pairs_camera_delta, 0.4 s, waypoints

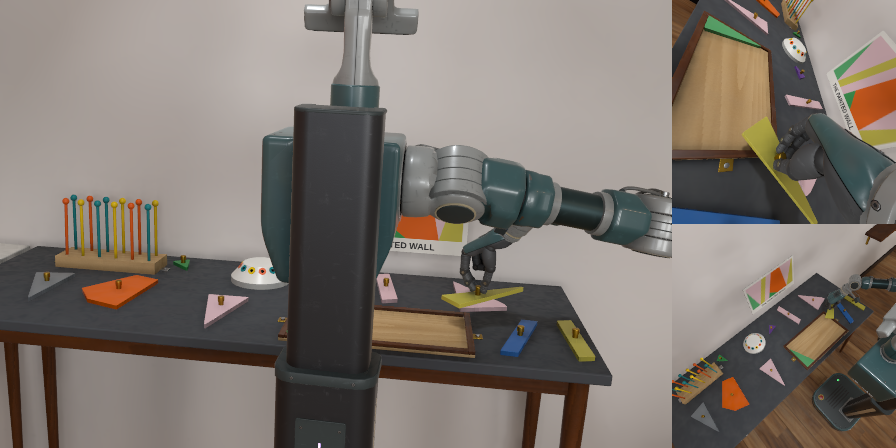R 310 135 1546, 2 96 26, -79 -14 59, 6, tips 14 36 126, 21 58 124, 3 57 122, -9 33 67, -20 34 61. Base. Camera 569, 4 -97 -23

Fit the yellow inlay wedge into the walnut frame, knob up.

position x=-44 y=+12 z=-55 rotation rx=+1.7 ry=-34.4 rz=-9.2 grip=-6 thumb thumb_x=+0 thumb_y=+12 thumb_z=-3 index index_x=+0 index_y=-5 index_z=-2 middle middle_x=+1 middle_y=-6 middle_z=-3 ring ring_x=+0 ring_y=-1 ring_z=+1 little little_x=+1 little_y=+0 little_z=+0 | base forward=+0 left=+0 turn_left=+0.0
